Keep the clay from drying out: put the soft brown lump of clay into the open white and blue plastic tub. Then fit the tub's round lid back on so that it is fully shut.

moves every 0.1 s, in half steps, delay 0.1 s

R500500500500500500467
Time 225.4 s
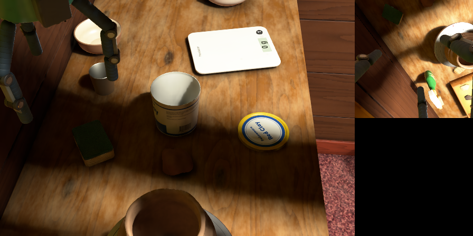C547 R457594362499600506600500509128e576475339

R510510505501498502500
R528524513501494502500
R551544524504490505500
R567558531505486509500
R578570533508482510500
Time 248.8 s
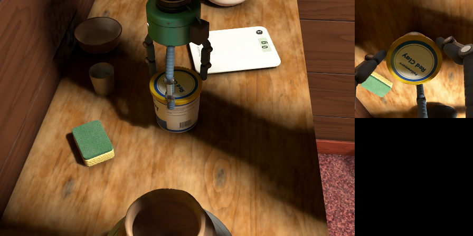C547 R495653425500600500593500536112e568487373

Re488490509
hold
hold
R500504500
R500510500
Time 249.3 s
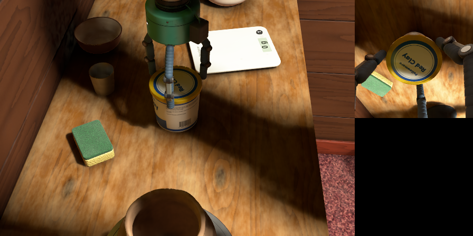C547 R495653425500600500593500536112e567486374

hold
R500502500
hold
hold
R502500499500500500516
hold
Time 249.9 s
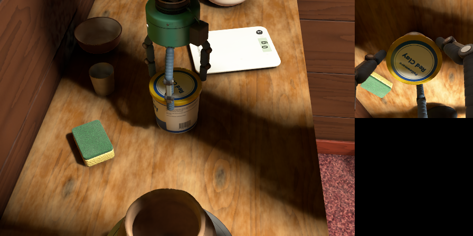C547 R495654425500600500593500536112e566487374

hold
R500500500
hold
hold
R499490498
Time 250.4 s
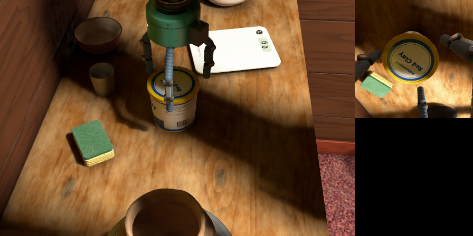C547 R495654425500600500593500536128e566487374

R499472498
R502450499505500507500
R507434495512500517500
R516430490517500524500
R524436483518500525500
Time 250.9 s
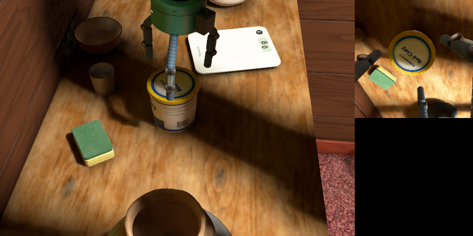C547 R496643424492600506593505536128e573481370

R532448478518500525500
R539458473517500524500
R538464471514500520500
R530474478509500514500
R519484487505500507500
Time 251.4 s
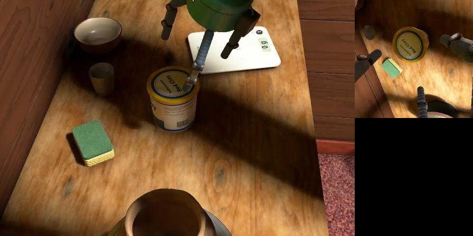C547 R504631418471594520590520538128e595470354

R509494495
R502500499500500500500
hold
hold
hold
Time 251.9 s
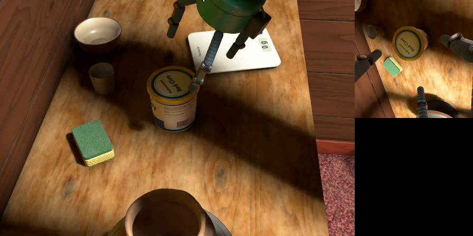C547 R506630417469593522590521538128e600468351

hold
hold
hold
hold
hold
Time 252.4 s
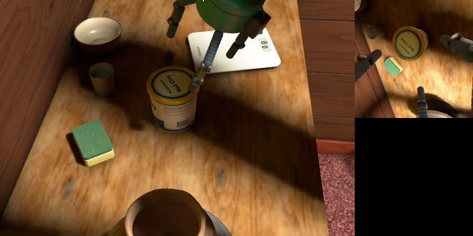C547 R506630417469593521590521538128e600468351

hold
hold
hold
hold
hold
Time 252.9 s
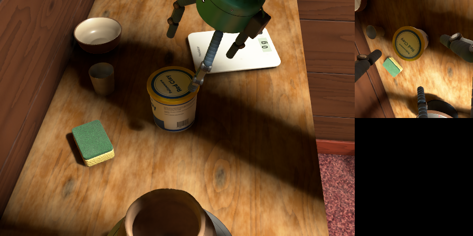C547 R506630417469593521590521538128e600468351

done
